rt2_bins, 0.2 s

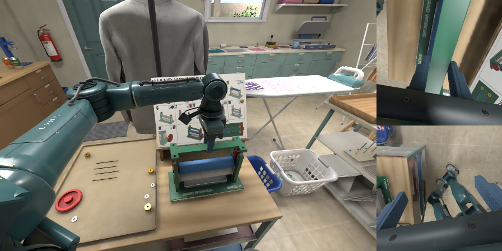R 337 -300 355, 0 0 -100, -69 -72 0, 110. L 486 104 216, 0 -2 -100, 86 51 -1, 30. Base. Head 21 36. Camera 111 32 578, 75 29 -59, 36 -93 0

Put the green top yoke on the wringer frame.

0 128 128 128 128 128 128 0 128 128 124 128 128 128 255 128 128 128 128 128
